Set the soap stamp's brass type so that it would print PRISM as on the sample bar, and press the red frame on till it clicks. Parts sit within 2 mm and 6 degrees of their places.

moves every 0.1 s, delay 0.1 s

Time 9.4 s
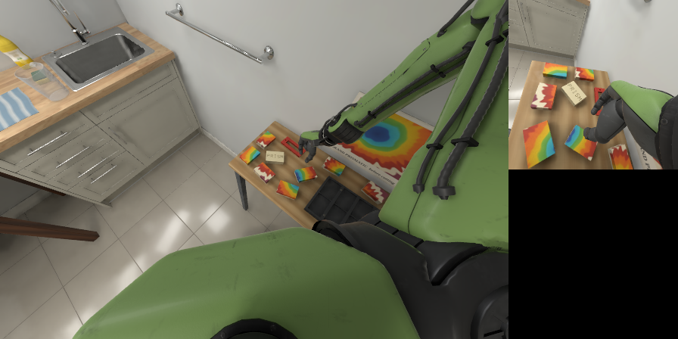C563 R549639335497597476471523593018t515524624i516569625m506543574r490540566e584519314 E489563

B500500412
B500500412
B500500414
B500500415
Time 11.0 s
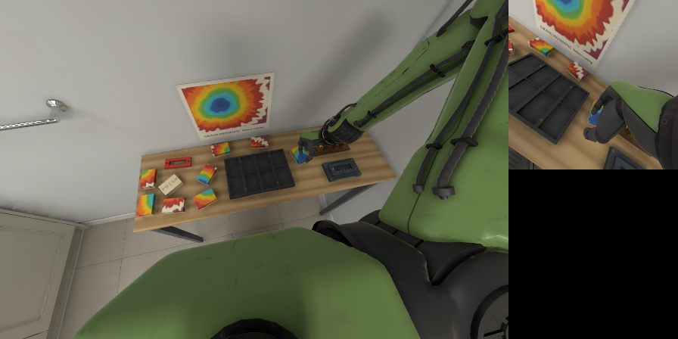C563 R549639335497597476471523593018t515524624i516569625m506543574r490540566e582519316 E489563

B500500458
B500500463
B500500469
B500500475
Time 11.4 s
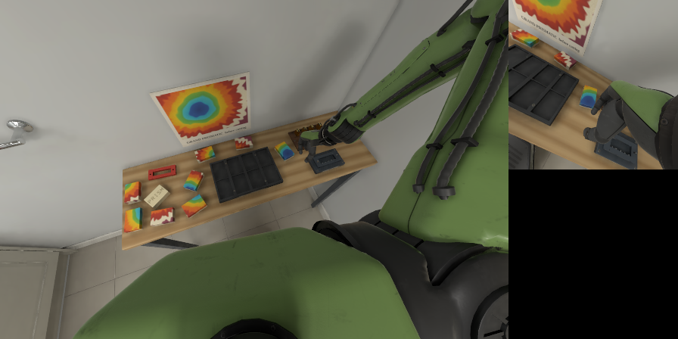C563 R549639335497597476471522593018t515524624i516569625m506543574r490540566e584519314 E489563

R499500501 B500500481
B500500487
R499500500500499500500 B500500493
hold
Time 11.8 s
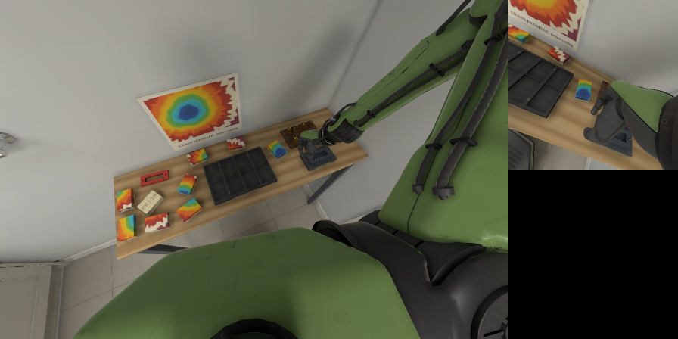C563 R549639335498597476470523593018t515524624i516569625m506543574r490540566e583519314 E489563

hold
hold
R505499510502502500500
R512497521504504500500
R519495532506506500500
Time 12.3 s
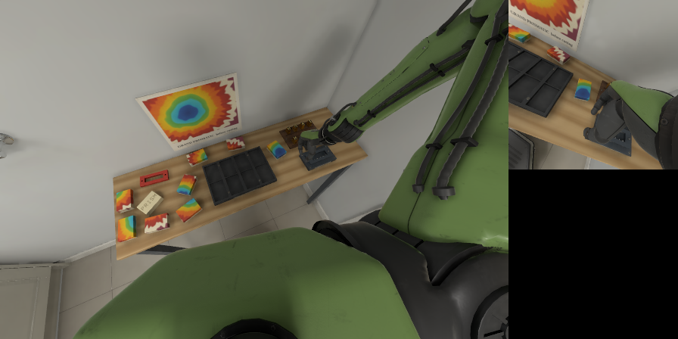C563 R551639338497597478472521594018t515524624i516569625m506543574r490540566e585519313 E489563

R524494538508507499500
R526492541509508498500
R526490541508508498500
R527489540508508498500
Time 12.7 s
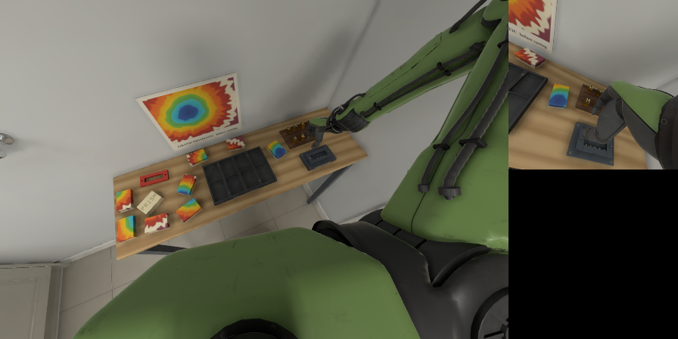C563 R561636355497599489482510598018t515524624i516569625m506543574r490540566e588520312 E489563

R527489539508508498500
R523490531506506498500
R518492523505505499500
R510495513503503499500
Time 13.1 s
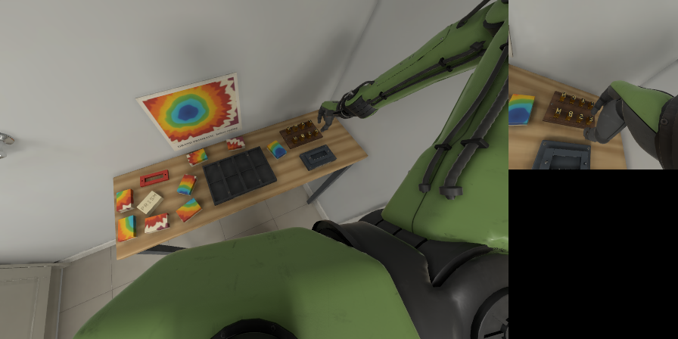C563 R571631370498600499492501600018t515524624i516569625m506543574r490540566e588520311 E489563

hold
hold
hold
hold
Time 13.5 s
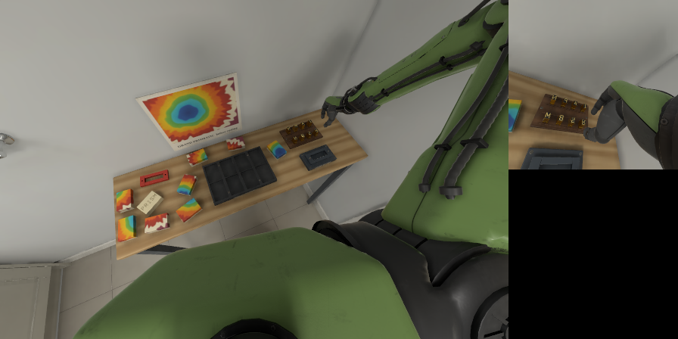C563 R573630373499600501494499600018t515524624i516569625m506543574r490540566e588521312 E489563

hold
B500500510
B500500528
R498500501 B500500546
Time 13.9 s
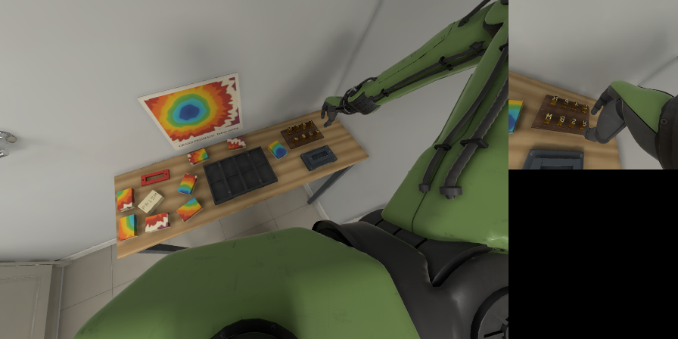C563 R573631373499600501494499600018t515524624i516569625m506543574r490540566e589521311 E489563

R496500502 B500500555
B500500555
B500500545
B500500527
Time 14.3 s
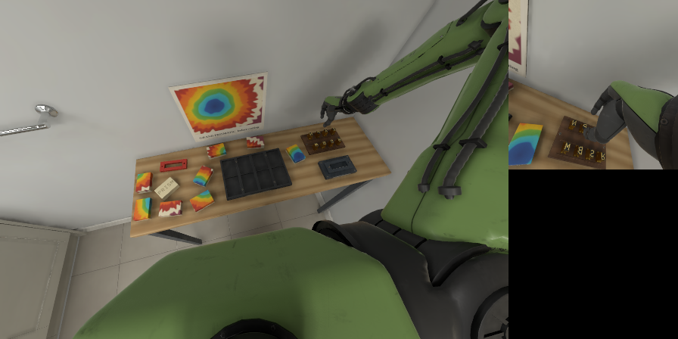C563 R572631372499600500494500600018t515524624i516569625m506543574r490540566e590520310 E489563

R502500498
R503500498
hold
R500499500
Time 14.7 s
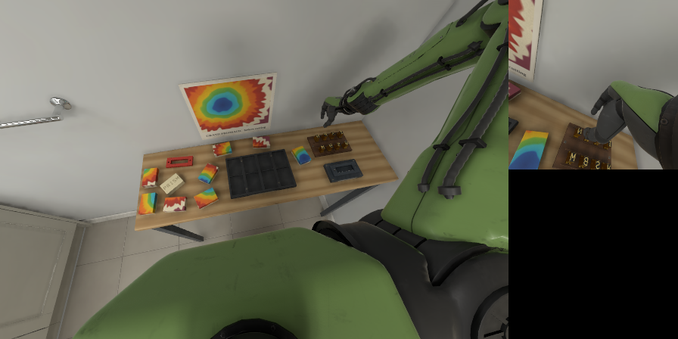C563 R573631373499600500494499600018t515524624i516569625m506543574r490540566e588521312 E489563

hold
hold
hold
hold
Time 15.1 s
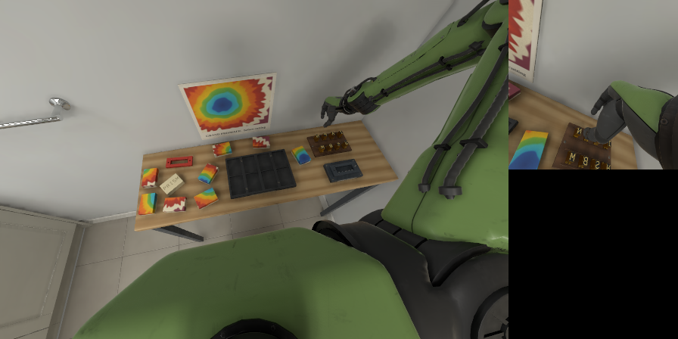C563 R573631372499600500494499600018t515524624i516569625m506543574r490540566e588521312 E489563

R516487509501496499500
R532474518503491498500
R540467520504490498500
R537469517504490498500
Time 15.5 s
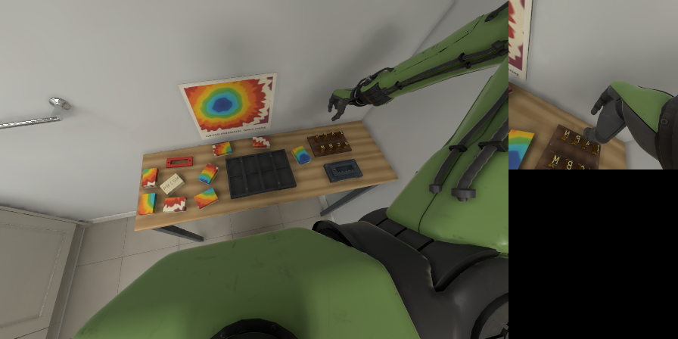C563 R584622378501600504484496599018t515524624i516569625m506543574r490540566e596520305 E489563

R523480510
R507493504
hold
hold
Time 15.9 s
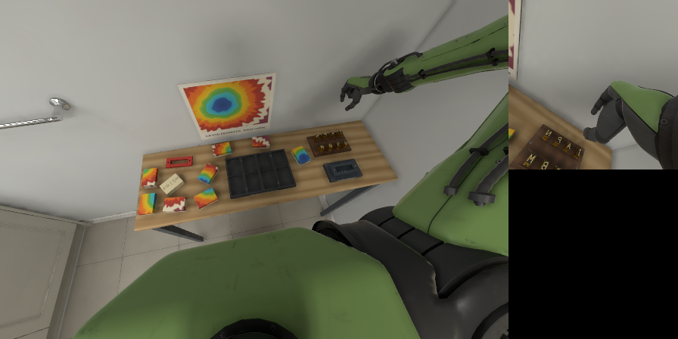C563 R590617381501600506479494598018t515524624i516569625m506543574r490540566e599520302 E489563

hold
hold
R500501500
R499505500e500506500
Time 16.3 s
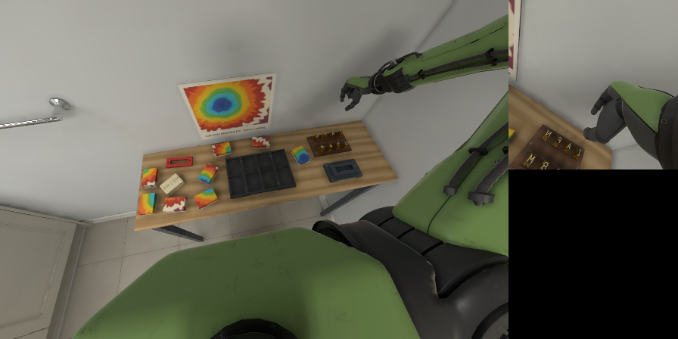C563 R589617381502600506479494598018t515524624i516569625m506543574r490540566e599520303 E489563

R499512500e500513500
R500519500e500519500
R500524501e498522502
R500528501e497524503
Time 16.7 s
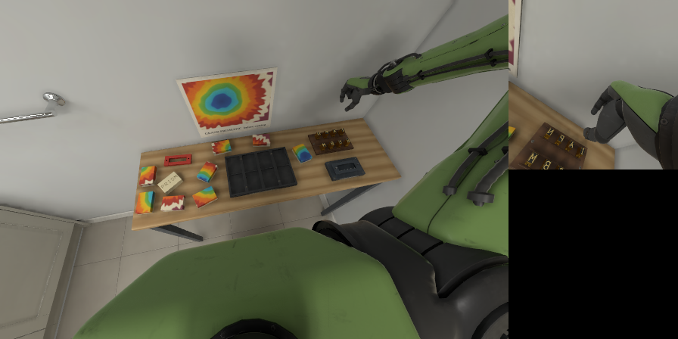C563 R590617381502600506479495598018t515524624i516569625m506543574r490540566e599519303 E489563

R500527501e498523502
R499523501e500522500
R499522501501499501500e500522500
R500522500e500522500
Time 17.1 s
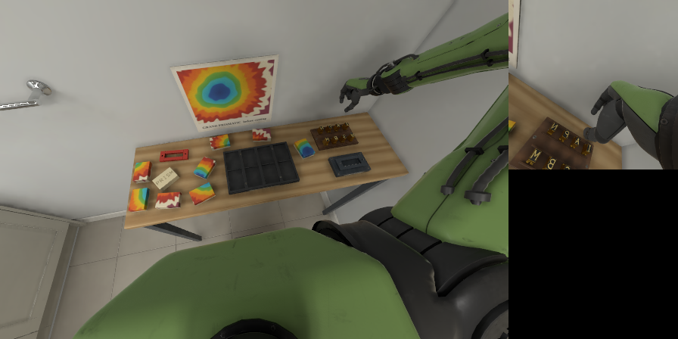C563 R589618381503600506479495598018t515524624i516569625m506543574r490540566e598520303 E489563

R500524500e500523500
R500524501e499522501
R500524501e499522501
R500523501e500522500
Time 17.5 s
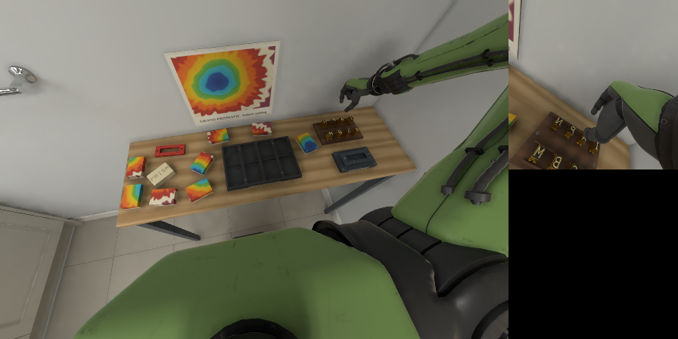C563 R590618381503600505479495598018t515524624i516569625m506543574r490540566e598520303 E489563

R500523500e500522500
R499523500e500522500
R499521501e501522499
R500516501e502520497
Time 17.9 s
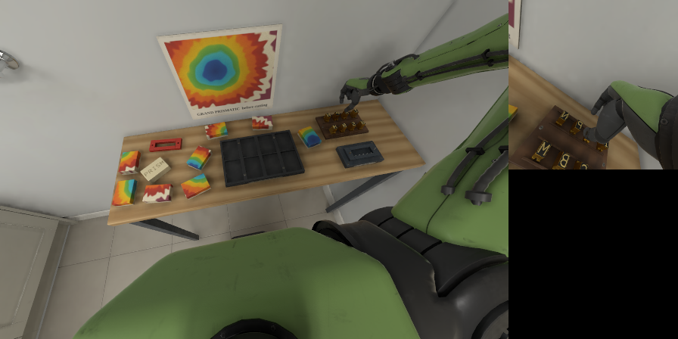C563 R589618381502600506479495598018t515524624i516569625m506543574r490540566e598520303 E489563

R500509501e502512498
Re501503499
R500499499
hold
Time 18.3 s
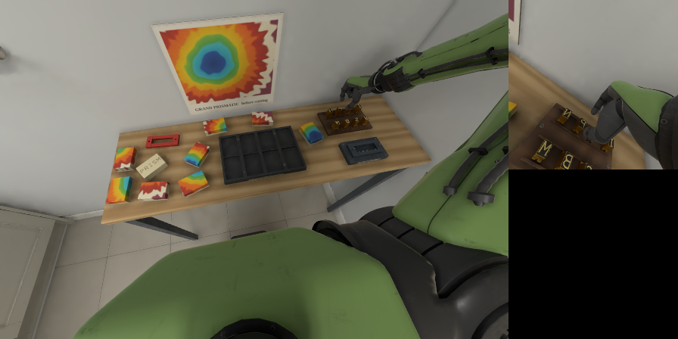C563 R589616382502600506479494598018t515524624i516569625m506543574r490540566e599520302 E489563

hold
hold
R496505499499500499500
R493510499498501498500
R494513500498501496500
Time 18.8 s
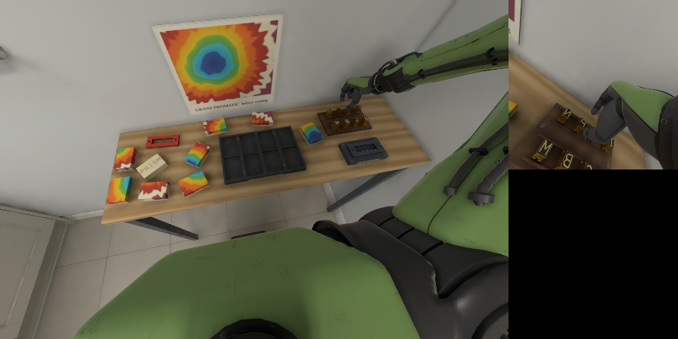C563 R588618381502600505479495598018t515524624i516569625m506543574r490540566e597520304 E489563

R497513501498500496500
R499512500498500497500
R500510500498500498500
R500506500
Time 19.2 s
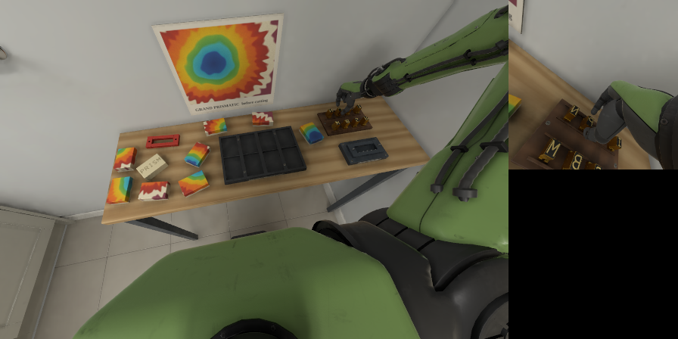C563 R588623381507600502479499598018t515524624i516569625m506543574r490540566e593521308 E489563

R499502500500500499500
hold
hold
Rt500503500i499498500
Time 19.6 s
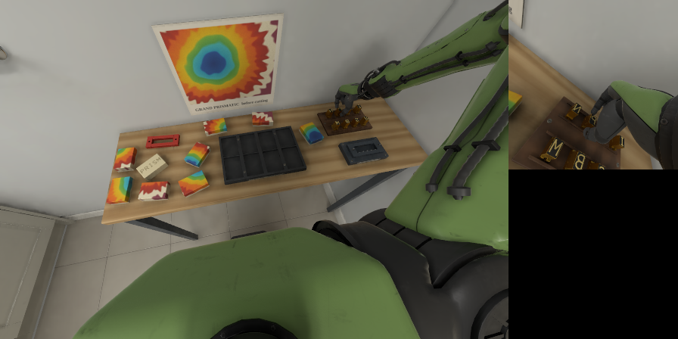C563 R588624381509600502479500598018t515524624i516569625m506543574r490540566e593522309 E489563

Rt500504500i499497500
Ri500497500
Rt500503500i500496500
Rt500503500i500496500
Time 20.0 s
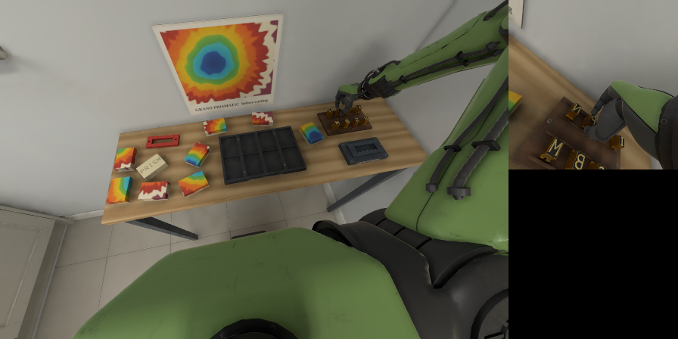C563 R588624381509600502479500598012t515528624i515566625m506543574r490540566e593522309 E489563

Ri500496500
Rt500503500i500496500
Rt499503500i500496500
Rt500503500i500501500
Rt500502500i500497499
Rt501506498i501492497m500500498r500500498
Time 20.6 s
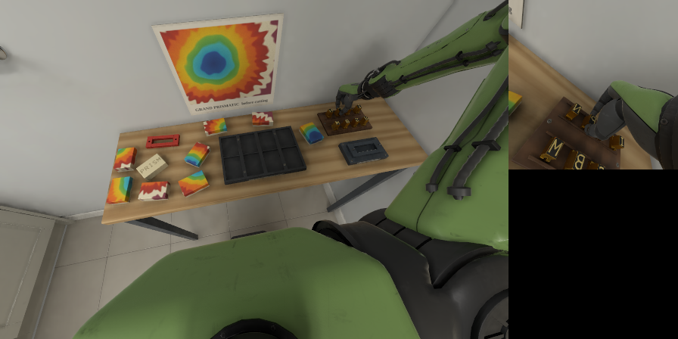C563 R588624381509600502479500598008t515531624i515564626m506543574r490540566e593522309 E489563

Rt501509497i502488496m500500497r500500497
Rt501510497i502489497m500500497r500500497
Rm500500497r500500497
Rm500500497r500500497
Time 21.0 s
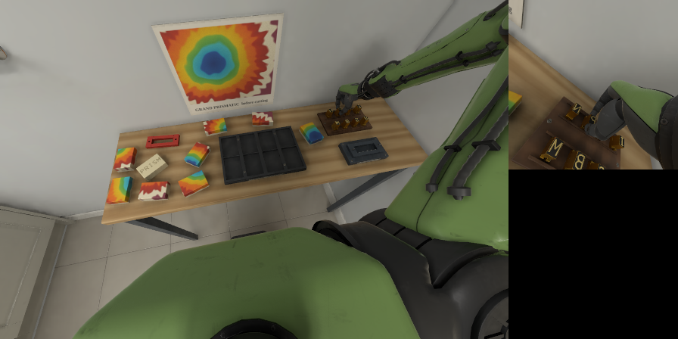C563 R588624381509600502479500598007t515531624i516562625m506544571r490540563e593522309 E489563

Rm500500497r500500497
Rm500500497r500500497
R500499500
R500494500m500500497r500501497e500494500
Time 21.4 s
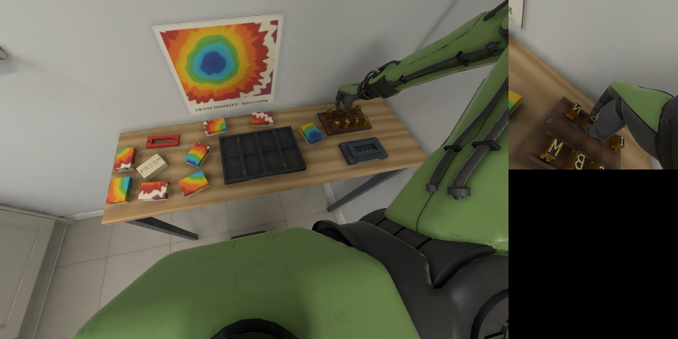C563 R588624381509600502479500598007t515531624i516561625m506544568r490540559e593522309 E489563

R500486500e500486500
R500479499m500500497e501480500
R500476499r500501499e501477499
R499478499e500478500
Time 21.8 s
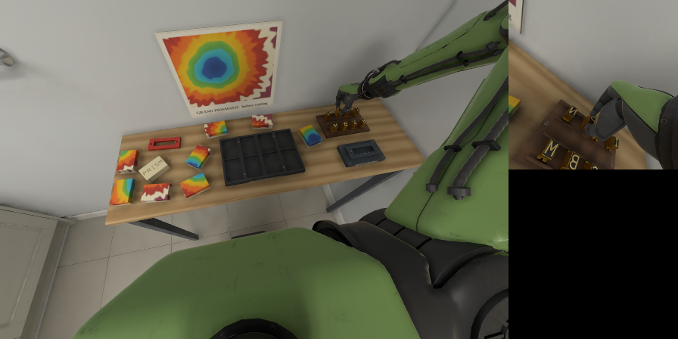C563 R588624381508600502479500598007t515531624i516561625m506544565r490541557e593520308 E489563

R499484500m500501499r500501499e499484501
hold
hold
hold
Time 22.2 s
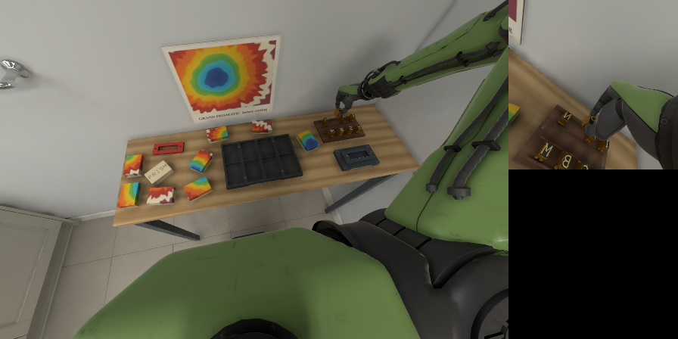C563 R588624381509600502479500598007t515531624i516561625m506545563r490542556e593522309 E489563

B500500495
R500499500 B500500481
R501499499 B500500462
B500500446
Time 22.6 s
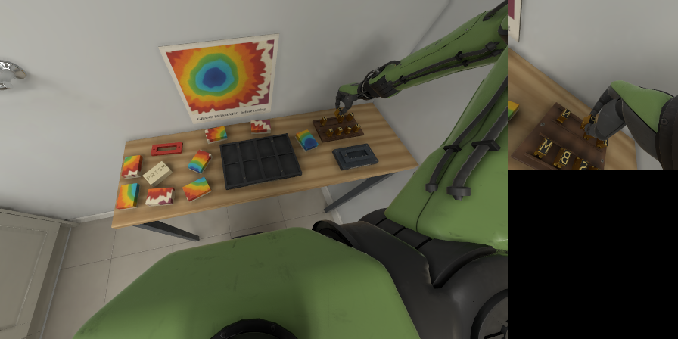C563 R588624381509600502479500598007t515531624i516561625m506545563r490543556e595522307 E489563

R503499498 B500500438
Rt502511497r500501500 B500500436
B500500441
B500500453
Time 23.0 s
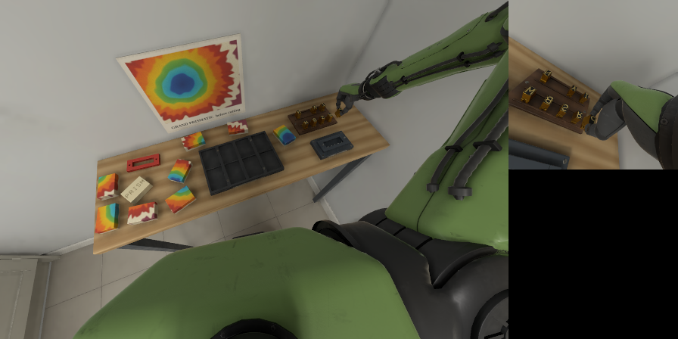C563 R588624381508600502479500598007t516531624i516561625m506545563r490543556e595522306 E489563

B500500470
R498500501
R497500502
hold
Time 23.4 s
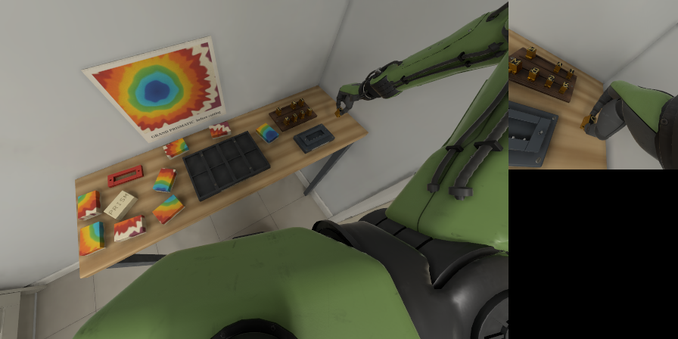C563 R588624381508600502479500598007t516531624i516561625m506545563r490543556e593522309 E489563

hold
hold
R499498499
R493491498501497501500
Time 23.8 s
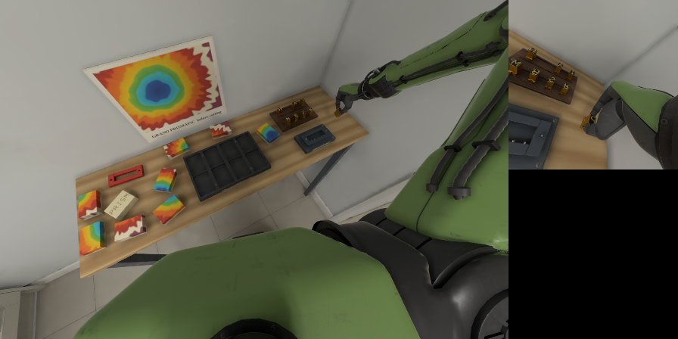C563 R588624381508600502479500598007t516531624i516561625m506545563r490543556e593521309 E489563

R486484494502494502500
R478483485503491502500
R471488476504489502500
R472501470502490501500
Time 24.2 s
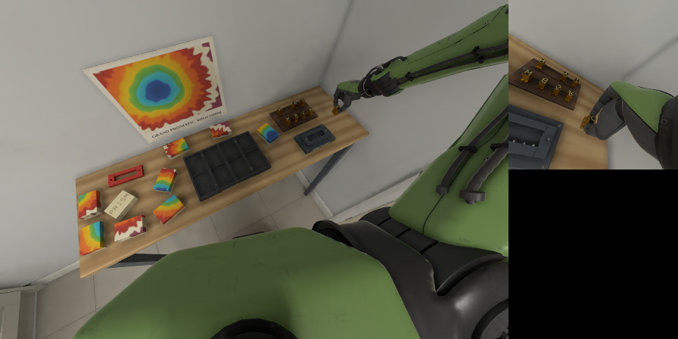C563 R581619377505600506469496595007t516531624i516562625m506545563r490543556e598517302 E489563

R477513468499492499500
R485518472498494498500
R492517480498496499500
R497510489
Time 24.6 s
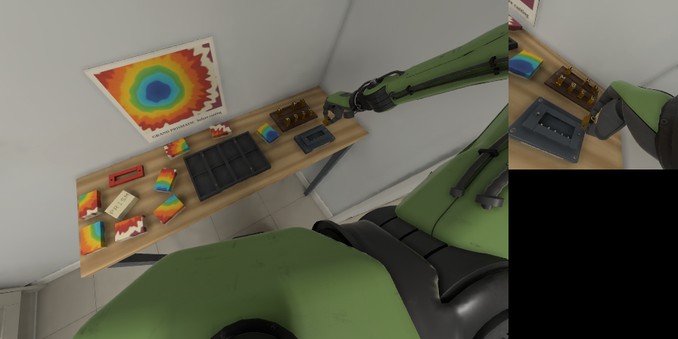C563 R572624365506600507459497591007t516531624i516562625m506545563r490543556e602520300 E489563

R499503496499500500500
hold
hold
R499500501499498499500
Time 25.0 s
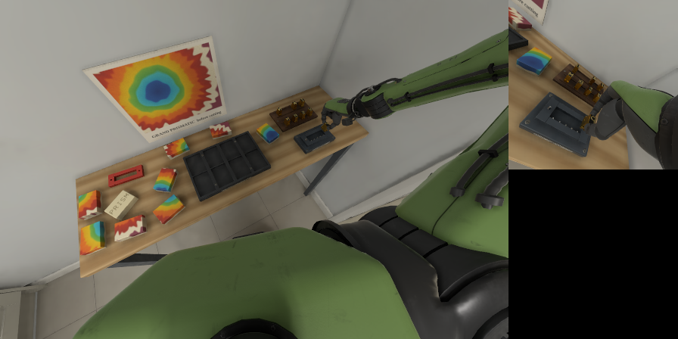C563 R572626363506600506458497591007t516531624i516562625m506545563r490543556e601520300 E489563

R499499502499496499500
R499498502499496499500
R499498502499496499500
R499499501
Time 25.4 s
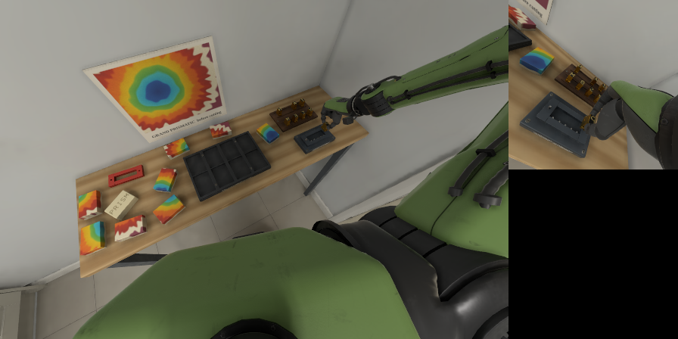C563 R571625363508600504454500589007t516531624i516562625m506545563r490543556e600519301 E489563

hold
hold
hold
R500502500e501503499
R500508500e501510499
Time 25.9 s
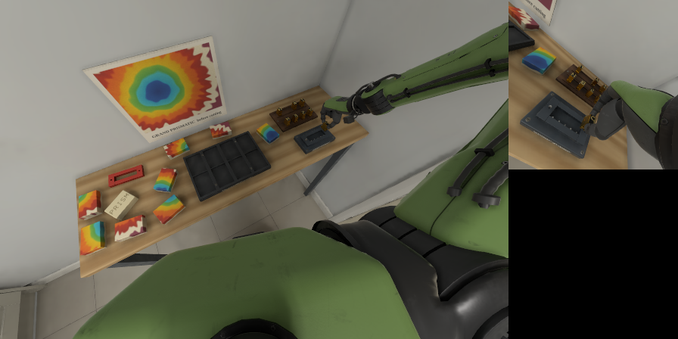C563 R571625364508600504453500588007t516531624i516562625m506545563r490543556e600519301 E489563

R499515500e500516500
R499518500e500519500
R499514501e500515500
R500506501
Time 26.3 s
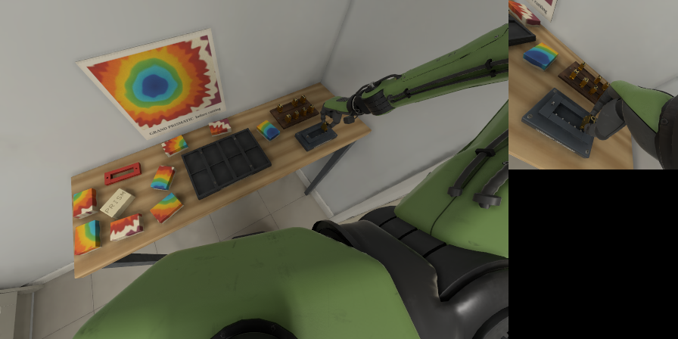C563 R571625363508600504453500588007t516531624i516561625m506545563r490543556e600520301 E489563

R500501500i500492498
hold
hold
hold
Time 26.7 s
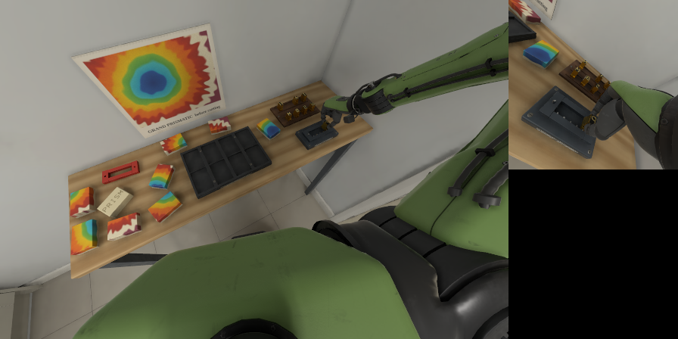C563 R571625364508600504453500588007t516531624i515562625m506545563r490543556e600519301 E489563

hold
R499495500e500496500
R500491500e500492500
R500490500e500491500
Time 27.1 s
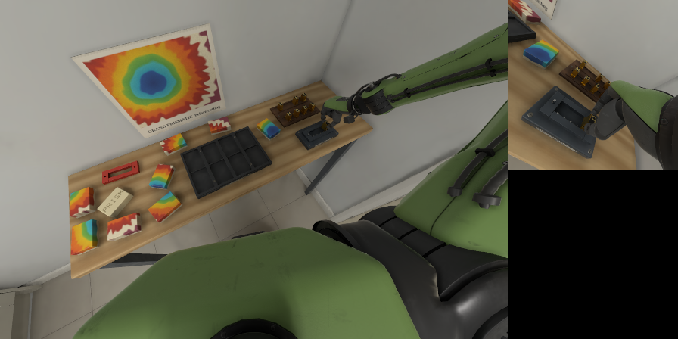C563 R571625364508600504453500588007t516532624i515562625m506545563r490543556e600519301 E489563

hold
hold
hold
hold
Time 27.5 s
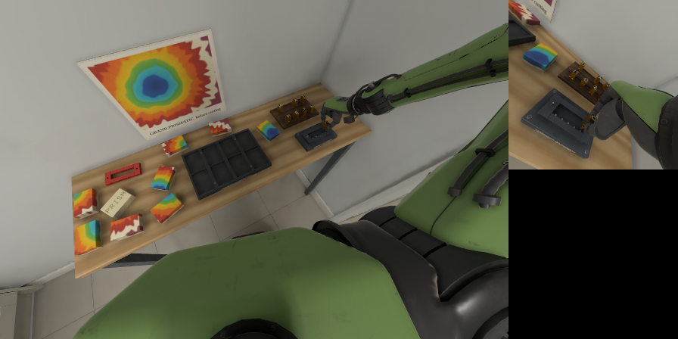C563 R571625364508600504453500588007t516532624i515562625m506545563r490543556e600519301 E489563

hold
R499496499501499501500
R499493499502498502500
R500493499502497502500i502490497
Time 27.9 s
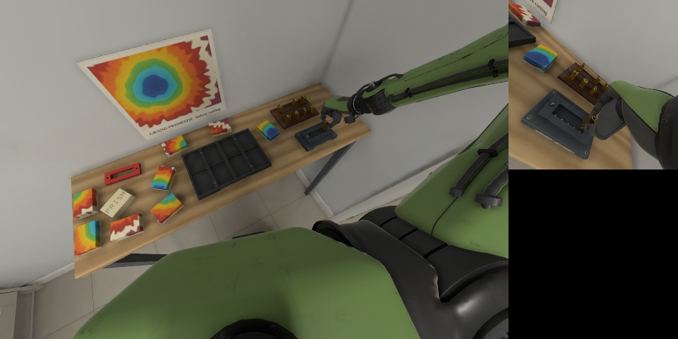C563 R571624363506600506452498587007t516532624i515562626m506545563r490543556e602519299 E489563

R500494500502497501500
hold
hold
hold
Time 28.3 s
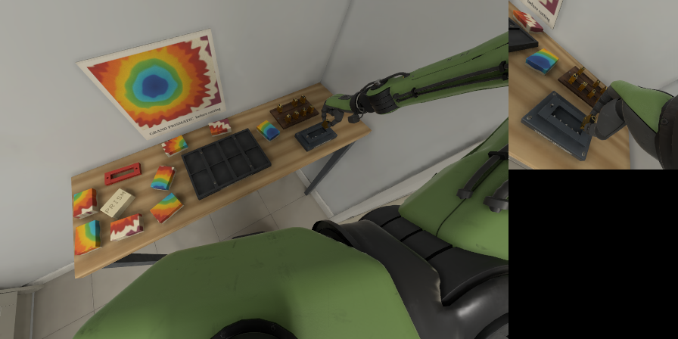C563 R571622363505600507449496586007t516532624i516562626m506545563r490543556e603519298 E489563

R500500500500502501500
R501500500500503501500
R501501500501503501500
R500501500501503500500
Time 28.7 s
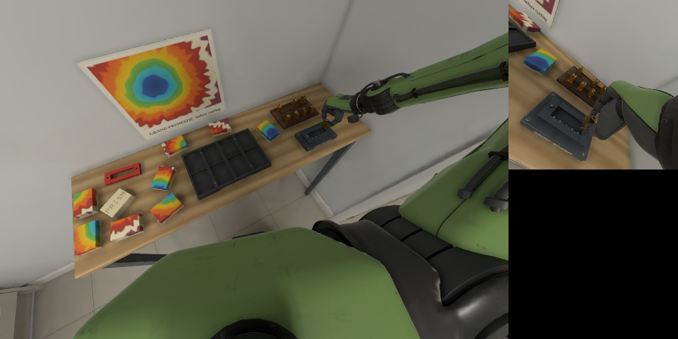C563 R571623363505600508452495588007t516532624i516562626m506545563r490543556e604520297 E489563

hold
hold
hold
R500502500
R500508500e501509499
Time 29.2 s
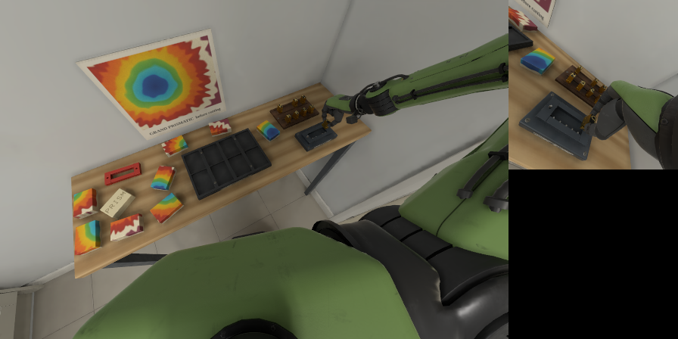C563 R571623364505600508454495588007t516532624i516562626m506545563r490543556e603520298 E489563

R500513500e501514499
R500514500e500514500
R499508500e500509500
R499502500e500503500
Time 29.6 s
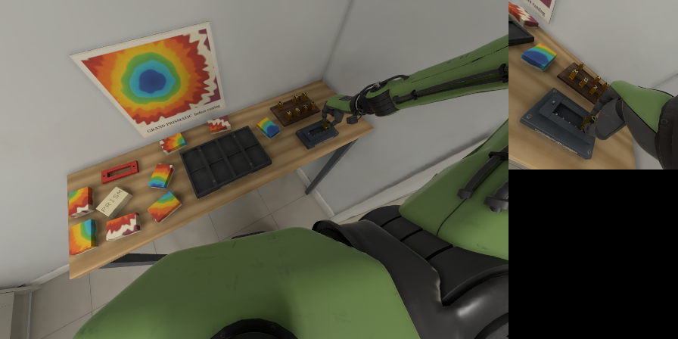C563 R571623363505600508454495588007t516531624i516561625m506545563r490543556e603520297 E489563

Re500501500
hold
hold
hold
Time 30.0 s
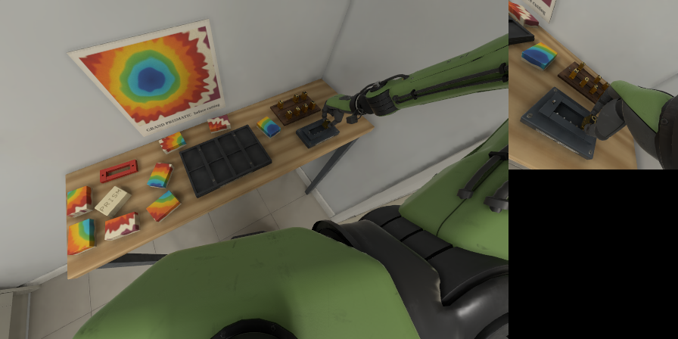C563 R571622364505600508454495588007t516531624i516561625m506545563r490543556e603520298 E489563

R500498500
R500494500e500494500
R500491500e500491499
R500493500
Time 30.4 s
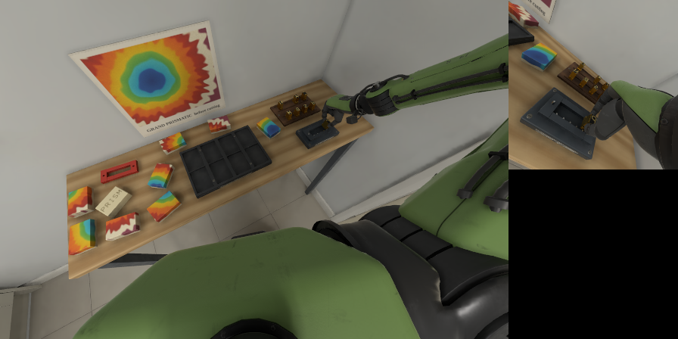C563 R571623363505600508454495588007t516531624i516561625m506545563r490543556e604519297 E489563

hold
hold
hold
R499500500
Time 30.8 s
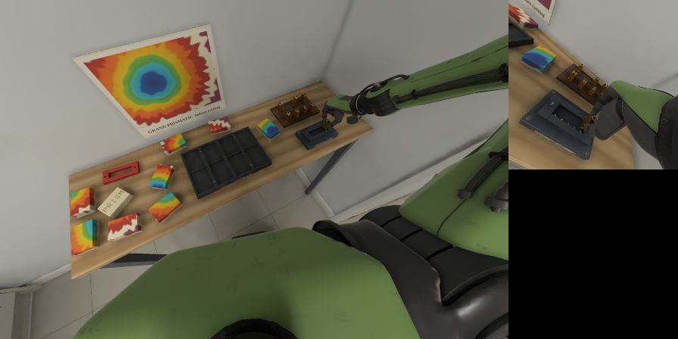C563 R571623364505600508454495588007t516531624i516561625m506545563r490543556e604520297 E489563

R499504499e500504500
R499508499e500509500
R500509500e500510500
Re500505500
